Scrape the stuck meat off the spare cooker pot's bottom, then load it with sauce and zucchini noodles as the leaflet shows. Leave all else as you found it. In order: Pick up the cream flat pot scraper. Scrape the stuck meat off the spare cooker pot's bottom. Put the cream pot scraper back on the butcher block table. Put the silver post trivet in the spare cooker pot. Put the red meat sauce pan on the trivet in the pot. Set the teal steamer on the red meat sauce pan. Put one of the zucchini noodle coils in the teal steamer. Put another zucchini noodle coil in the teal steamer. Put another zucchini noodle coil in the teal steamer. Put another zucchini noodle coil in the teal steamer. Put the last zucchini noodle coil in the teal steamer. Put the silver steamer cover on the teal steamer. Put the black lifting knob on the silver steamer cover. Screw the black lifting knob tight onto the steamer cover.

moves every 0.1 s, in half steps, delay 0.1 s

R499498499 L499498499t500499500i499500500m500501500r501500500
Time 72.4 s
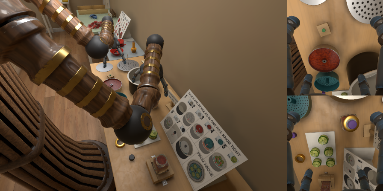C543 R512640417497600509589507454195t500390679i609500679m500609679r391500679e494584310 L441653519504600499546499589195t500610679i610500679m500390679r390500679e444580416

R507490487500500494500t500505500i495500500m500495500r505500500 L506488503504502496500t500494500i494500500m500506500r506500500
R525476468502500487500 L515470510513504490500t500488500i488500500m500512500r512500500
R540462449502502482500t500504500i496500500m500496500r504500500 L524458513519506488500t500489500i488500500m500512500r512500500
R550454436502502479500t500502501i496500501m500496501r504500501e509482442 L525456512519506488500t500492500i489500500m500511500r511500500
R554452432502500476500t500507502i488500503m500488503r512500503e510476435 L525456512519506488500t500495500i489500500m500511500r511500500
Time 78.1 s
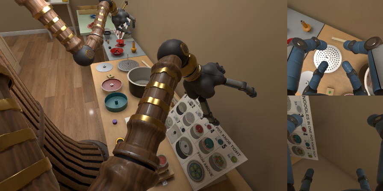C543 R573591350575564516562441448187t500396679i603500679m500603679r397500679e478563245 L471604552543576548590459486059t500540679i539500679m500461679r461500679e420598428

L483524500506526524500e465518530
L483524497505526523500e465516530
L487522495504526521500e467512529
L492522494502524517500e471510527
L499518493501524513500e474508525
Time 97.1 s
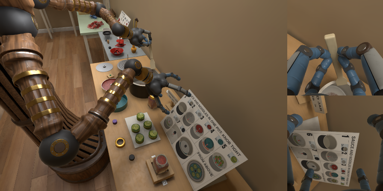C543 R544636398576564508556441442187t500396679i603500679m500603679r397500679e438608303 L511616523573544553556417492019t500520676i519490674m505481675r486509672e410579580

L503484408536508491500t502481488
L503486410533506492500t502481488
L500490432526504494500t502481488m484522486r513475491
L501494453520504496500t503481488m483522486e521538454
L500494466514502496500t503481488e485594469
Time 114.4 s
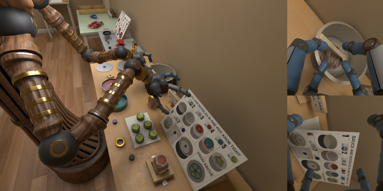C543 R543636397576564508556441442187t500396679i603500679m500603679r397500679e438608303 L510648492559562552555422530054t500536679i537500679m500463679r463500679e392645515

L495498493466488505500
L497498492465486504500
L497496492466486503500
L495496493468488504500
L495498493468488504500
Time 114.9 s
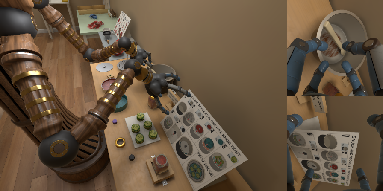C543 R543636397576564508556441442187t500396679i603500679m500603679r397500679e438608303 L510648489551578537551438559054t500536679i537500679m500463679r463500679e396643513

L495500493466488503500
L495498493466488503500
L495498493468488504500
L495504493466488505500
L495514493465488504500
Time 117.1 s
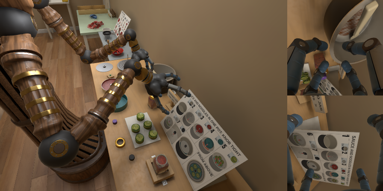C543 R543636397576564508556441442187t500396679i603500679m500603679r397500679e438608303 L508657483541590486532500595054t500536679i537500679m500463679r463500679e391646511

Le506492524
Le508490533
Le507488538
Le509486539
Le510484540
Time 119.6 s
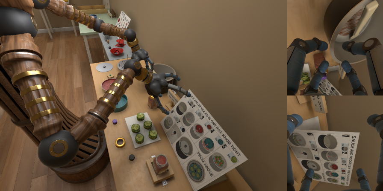C543 R543636397576564508556441442187t500396679i603500679m500603679r397500679e437608303 L508657482541590487532499595054t500536679i537500679m500463679r463500679e409601569

Le529430525
Le527432521
Le528428516
Le525436511
hold
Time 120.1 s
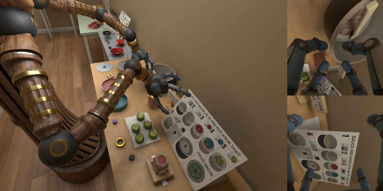C543 R543636397576564508556441442187t500396679i603500679m500603679r397500679e437608303 L508657482541590487532499595054t500536679i537500679m500463679r463500679e414586573

hold
hold
L498526506497502500500
L496554507494502500500
L498558509
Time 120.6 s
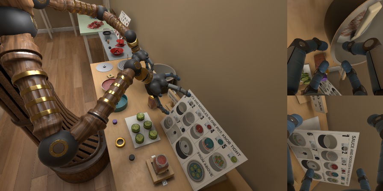C543 R543636397576564508556441442187t500396679i603500679m500603679r397500679e437608303 L508661483541590485533501595054t500536679i537500679m500463679r463500679e415583574

L499544504
L500522503e502508494
L497506500e505498497
hold
Lt500496500i497500500m500504500r504500500
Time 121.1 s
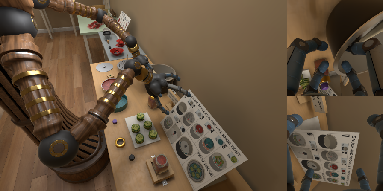C543 R543636397576564508556441442187t500396679i603500679m500603679r397500679e437608303 L508669484541590484533502595054t500536679i537500679m500463679r463500679e413588573

Lt500491500i491500500m500509500r509500500
Lt500487500i488500500m500513500r513500500
Lt500487500i487500500m500513500r513500500
Lt500494499i488500499m500512499r512500499
Lt500494499i494500499m500507499r507500499
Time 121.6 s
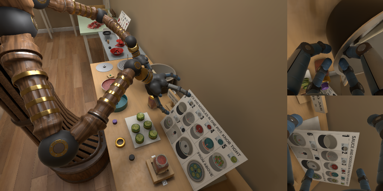C543 R543636397576564508556441442187t500396679i603500679m500603679r397500679e437608303 L508669484541590484533502595026t500522680i524500680m500476680r476500680e413588573

Li497500498m500503498r503500498
L497498500t500492497i492500496m500508496r508500496
Lt500488494i486500492m500514492r515500492
Lt500492496i490500495m500510495r510500495
Lm500505497
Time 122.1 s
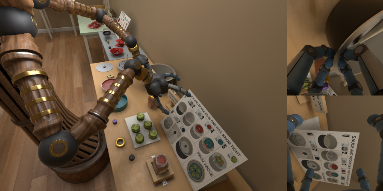C543 R543636397576564508556441442187t500396679i603500679m500603679r397500679e437608303 L508669484541590484533502594008t500515677i514499676m501487675r486501676e413588573

Li493502496m499505497r505498497
Lt500495497m499506497r506498497
L488496498t500498499i496503498m499502499r502497499
L480496493
L468494488i497503498
L459496486t500498499m499501500r501497499
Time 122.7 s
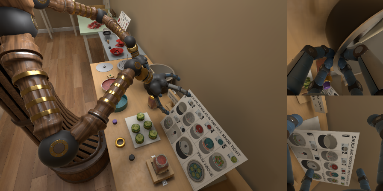C543 R544637397576564508556441442187t500396679i603500679m500603679r397500679e437608303 L506669482540590484533502594008t500515677i514499676m500487675r486501676e412588574

L456496484i497503499
L456496484t500499499m499500500r501496499
L455496482t500498499i497503499m499501499r502496499
L455498482t500498499
L455498482t500499499i497504498r502497499
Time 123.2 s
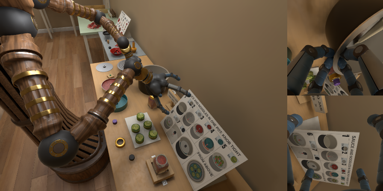C543 R543636397576564508556441442187t500396679i603500679m500603679r397500679e437608303 L495668478541590484533502594009t500515677i515499676m500487676r485500677e409591575

L455498482m499500500
L455498482r502496499
L453498484t500498499
L455498482i496503497m499501499r503496498e496506499
L457498482t500497499i495503497m499502499r504496498e498504499
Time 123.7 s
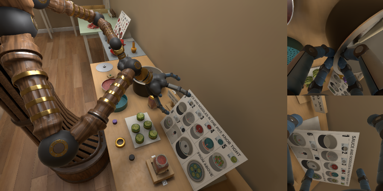C543 R543636397576564508556441442187t500396679i603500679m500603679r397500679e437608303 L482668472541590484533502595009t500516677i515500676m500487675r485501677e405595575

L466500487
L475502492t500496498i494503497m499503499r505496497
L486502498t500498499i495504498m499502500r504496498
Lm499502499
Lt500497498i494504497r505496497
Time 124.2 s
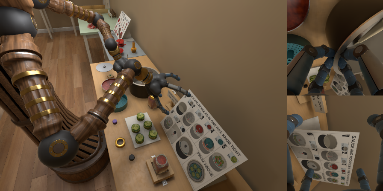C543 R543636397576564508556441442187t500396679i603500679m500603679r397500679e437608303 L477669470541590484533502594009t500515678i514500676m500487676r485501677e404596575

Lm499503498
Li495503498m499502499r504497498
Lt500499500i498501500m500501500r501499500
Lt500501500i501500500m500499500r499500500
Lt500502500i502500500m500498500r499500500
Lt500502500i503500500m500497500r498499500
Lt500503500i503500500m500497500r497499500
Lt500507500i507500501m500493501r493499500
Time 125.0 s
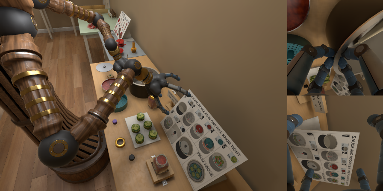C543 R543637397576564508556441442187t500396679i603500679m500603679r397500679e437608303 L477669470541590484533502594012t500518678i516500676m500486676r483501677e404596575

L497498500t500515501i514500502m500486502r486499501
Lt500520500i519500502m500481502r482500501
Lt500514501m500484503r486500502
Lt500505500i509500501
Lt500500501m500495501
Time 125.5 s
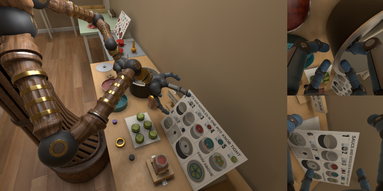C543 R543636397576564508556441442187t500396679i603500679m500603679r397500679e437608303 L477669470541590484533502594051t500538678i534500678m500467678r466500678e404596575

L496494502
L494472500
L492450501r499500500
L494440500
L500442503502498501500
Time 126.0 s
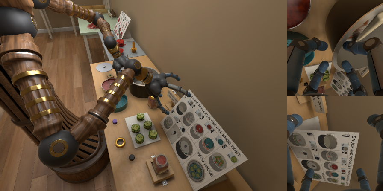C543 R543636397576564508556441442187t500396679i603500679m500603679r397500679e437608303 L476663470541590484533502595056t500538679i537500678m500462679r463500679e405594576

L512460508507494511500
L519480511513492522500
L525492514516488527500
L527496515518488528500
L527498518518488528500
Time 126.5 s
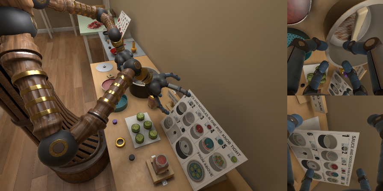C543 R543636397576564508556441442187t500396679i603500679m500603679r397500679e437608303 L480655472529595494526498596056t500538679i537500678m500462679r462500679e416585572

L527498518516488527500
L527498518518488526500
L528498516519488527500
L528498516519488527500
L528498516518488526500
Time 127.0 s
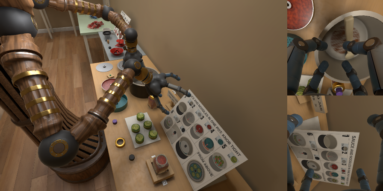C543 R543636397576564508556441442187t500396679i603500679m500603679r397500679e437608303 L487655478503599512517488598056t500538679i537500678m500462679r462500679e431578559

L527498518518488526500e546476440
L526500519516488527500e549462437
L527498518516488527500e550456429
L528498516518488526500e548456422
L527500518518488526500e544464414
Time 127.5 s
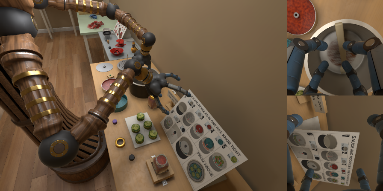C543 R543636397576564508556441442187t500396679i603500679m500603679r397500679e437608303 L494655483475593526510476597056t500538679i537500678m500462679r462500679e444570543

L525498516517488523500e537474413
L514496512510494513500e522488443
hold
L496498505501500498500
L496500502
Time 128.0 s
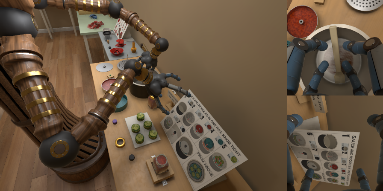C543 R544637397576564508556441442187t500396679i603500679m500603679r397500679e437608303 L499654486457584533508468594056t500538679i537500678m500462679r462500679e452564527

hold
hold
hold
L485516508t500502500i503500501m500498500r498500500e500500500
L476534516501498498500e499496507
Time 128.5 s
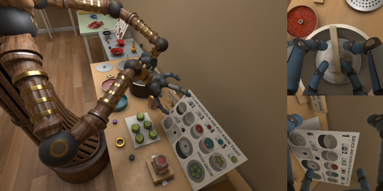C543 R544637397576564508556441442187t500396679i603500679m500603679r397500679e437608303 L499655486458584533508467594056t500538679i537500678m500462679r462500679e451564528

L472540521501496498500i502500500e497504510
L474538518501496498500e492514512
L479532516
L481528513
L484524510
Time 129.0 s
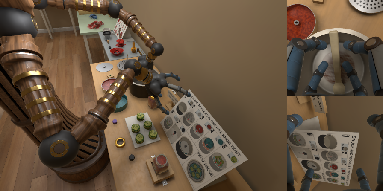C543 R543636397576564508556441442187t500396679i603500679m500603679r397500679e437608303 L493664490458584533505465594060t500540679i540500679m500460679r460500679e450565531

L487520510
L492510506
L495502503
hold
Lt500494500i495500500m500506500r506500500
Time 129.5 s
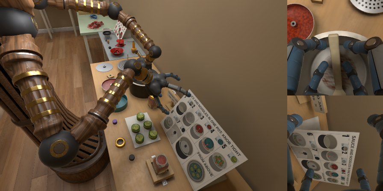C543 R543636397576564508556441442187t500396679i603500679m500603679r397500679e437608303 L491669492458584533505466594060t500540679i540500679m500460679r460500679e449568533

Lt500488500i489500500m500511500r512500500
Lt500487500i488500500m500512500r512500500
Lt500487500i488500500m500513500r513500500
Lt500494500i494500500r506500500
Lt500496496i491500495m500507495r509499494
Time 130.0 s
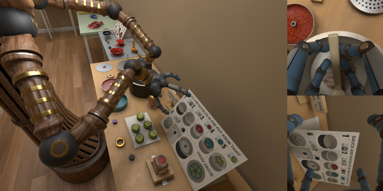C543 R543636397576564508556441442187t500396679i603500679m500603679r397500679e437608303 L491669492458584533505466594034t500526680i529500680m500472679r471501680e449568533

L497500500t500488491i479501487m500518487r521499487
Lt500480487i470501481m500528481r530499480
Li474504484m498526484r526496484
Li479510488m494522487r520492488
Li483514490m491520488r516487491
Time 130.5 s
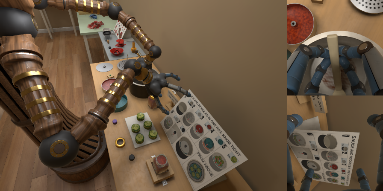C543 R543636397576564508556441442187t500396679i603500679m500603679r397500679e437608303 L491669492458584533505466594020t500521676i519491673m506481674r483508673e449568533

Lt500484490i484515490m491521487r516486490
Li486515491m491521487r517485490
L495484503i486516491m490521487r517484490
L489460507i485518491m489521487r517483490
L493452518500506500500e500470516
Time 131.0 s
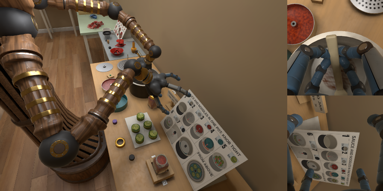C543 R543637397576564508556441442187t500396679i603500679m500603679r397500679e437608303 L491668492458584533505466594021t500521676i518493673m505480674r483507673e449568534

L502468531502522501500t501483489i485520490m488521487r517481489e502470507
L510482538502532504500t501483489i485521489e504478498
L514486539502536504500t501483489i484523489m487521486r517479488e505482497
L520486535503536503500
L521486531504536501500t501483489m486521486r518478488
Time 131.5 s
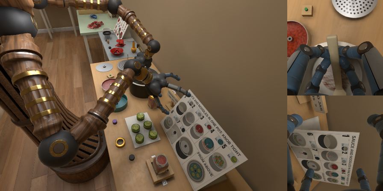C543 R543636397576564508556441442187t500396679i603500679m500603679r397500679e437608303 L492660500464583542525465590021t500521676i519493674m505480674r482507674e449560537

L522484527506536502500
L522486524506536502500t501483489m484521486r518477488
L524486518504536501500
L525484514504536501500t501483489m483521486e506476490
L526484512506536502500t501483489e509476484
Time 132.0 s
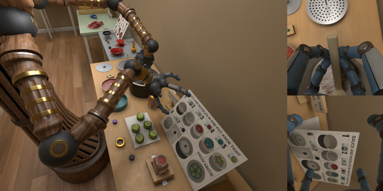C543 R543636397576564508556441442187t500396679i603500679m500603679r397500679e437608303 L500657507479581555555463575021t500521676i519493674m505480674r482507674e449555537

L529484506507536501500t501482489m482521486e508478481
L526486501507536501500t502482489
L525486498506536500500t502482489
L524486497506536500500t502482489m481521486
L522486493507536498500t502482489m480522485
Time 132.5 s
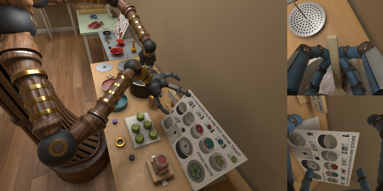C543 R543637397576564508556441442187t500396679i603500679m500603679r397500679e437608303 L510652509500576565579460547021t500521676i519493674m505480674r482507674e451547534

L522486487507534498500t502482489
L520486483508534499500t502482488e508480481
L520486480510536498500t502482488e507478480
L517486477508536497500t502482488e505480485
L513486472508534497500t502482488e503482487
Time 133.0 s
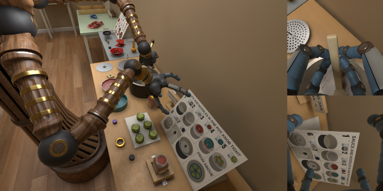C543 R543637397576564508556441442187t500396679i603500679m500603679r397500679e437608303 L516649505521571567589457518021t500521676i519492674m504480674r482507674e452542531

L511486472510534495500t502482488e506482481
L506490468511534493500t502482488
L503488469509534492500t502482488
L499488465509534492500t502482488m480521485e502494491
L496490465509534492500t502482489e499506504
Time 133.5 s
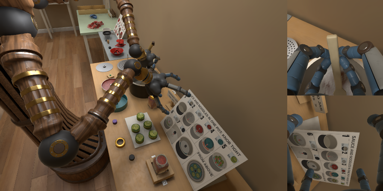C543 R543637397576564508556441442187t500396679i603500679m500603679r397500679e437608303 L521646495548563562586452481021t500521675i519492674m504480674r482507674e453536527

L490492465511534491500t502482489e499516507
L487490466510534488500t502481489e500510503
L483490464509532487500t502481488e498516509
L479490463509532487500t502481488e498520509
L472490465510532485500t502481488r518477488
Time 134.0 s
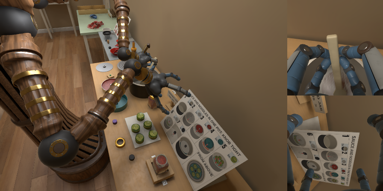C543 R543637397576564508556441442187t500396679i603500679m500603679r397500679e437608303 L519643486569553550572449454021t500521676i519492674m504480674r482507674e453539528

L469488468510532482500t502481488e501506498
L462494470507530482500t503481488e498524509
Re503502503 L460494473507528480500t503481488e496536517
L456496478508528478500t503481487e493546520
L452496480507528477500t503481487e492546522
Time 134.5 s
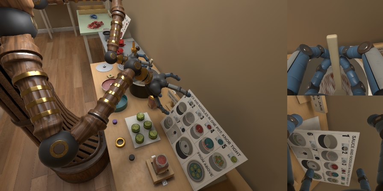C543 R543636397576564508556441442187t500396679i603500679m500603679r397500679e437608303 L511640475589535528544444430021t500521676i519492674m504480674r482507674e452546532

L445500484505528475500t503481487e489554522
L444502489505526473500t503481487r517477488e488558524
L443502493503524471500t503481487i482524488e482566527
L440506496502522470500t503481488e477572533
L449508501500516476500t503481487e478562529
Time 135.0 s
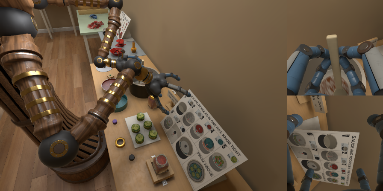C543 R543636397576564508556441442187t500396679i603500679m500603679r397500679e437608303 L498639470599514508515441421021t500521675i519492674m504480674r482507674e449558537

L475504502500508487500t503481487e488532514
Lt503481487
Lt503481488
Lt503481488
L491506492498494499500t503481488e492530503
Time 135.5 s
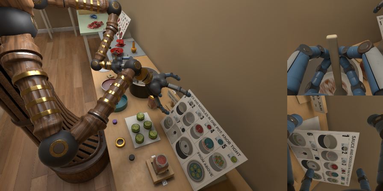C543 R543636397576564508556441442187t500396679i603500679m500603679r397500679e437609303 L492640470600504501503440420021t500521675i519492674m504480674r482507674e446566540

L482520474496484502500t503481487e476584500
L482528472497484503500t503481487e469598500
L490524484499492502500t503481488e475566505
L495514496t503481488e484532507
Lt503481488
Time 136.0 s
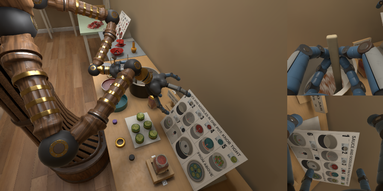C543 R543636397576564508556441442187t500396679i603500679m500603679r397500679e437609303 L490645465599506510511439422021t500521675i519492674m504480674r482507674e441583541

Lt503481488
L499500502t503481488
Lt503481488
L497502500t503481488
L496504502t503481488e491514508
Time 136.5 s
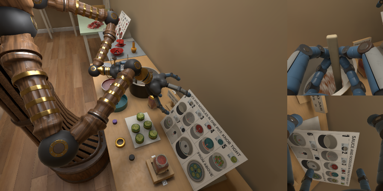C543 R543636397576564508556441442187t500396679i603500679m500603679r397500679e437608303 L490646465599505510511438422021t500521675i519492674m504480674r482507674e440584541

L496506502t503481488r517477489e488516511
Lt503481488e492510506
Lt503481488
Lt503481488
Lt503481488
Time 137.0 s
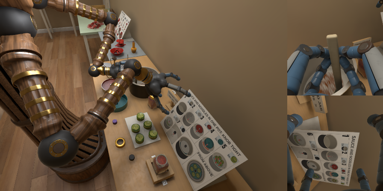C543 R543636397576564508556441442187t500396679i603500679m500603679r397500679e437608303 L490646465599505510511438422021t500521675i519493674m504480674r482507674e438586543

L519506503t503481488e488510514
L556504506t503481488e466530537
L583504510t503480488e450544547
L592502513t503479487e461534533
L592498513t503479487m480520487e489506509
